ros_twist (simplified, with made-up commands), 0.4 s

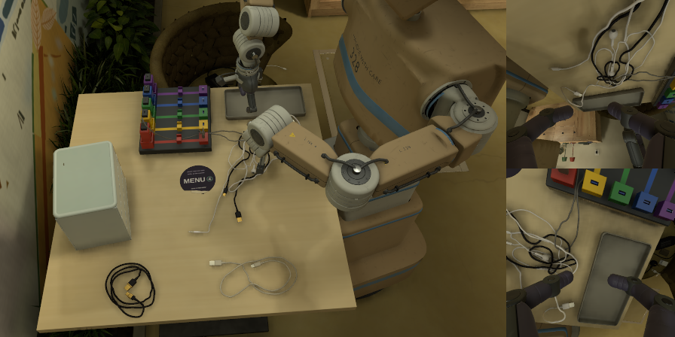R 373 -164 101, 0 -10 -100, -5 -99 10, 43, tips 0 -30 136, 0 29 132. L 357 -2 117, -34 -53 -78, 85 -52 -2, 43, tips 0 30 137, 0 -29 132. Base. Camera 685 730 1124, -20 -53 -82, -94 34 1

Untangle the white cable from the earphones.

right_twist: {linear: {x: 0.024, y: 0.030, z: -0.014}, angular: {x: 0.13, y: -0.13, z: -1.15}}
right_gripper: {position: 0.026}
right_thumb: {thumb_x: 0.000, thumb_y: 0.010, thumb_z: -0.001}
right_index: {index_x: 0.000, index_y: -0.043, index_z: 0.001}
left_twist: {linear: {x: 0.145, y: 0.001, z: -0.119}, angular: {x: 0.46, y: -0.22, z: 0.46}}
left_gripper: {position: 0.027}
left_thumb: {thumb_x: 0.000, thumb_y: -0.012, thumb_z: 0.000}
left_index: {index_x: 0.000, index_y: 0.044, index_z: 0.000}
cmd_vel: {linear: {x: 0.000, y: 0.000}, angular: {z: 0.000}}
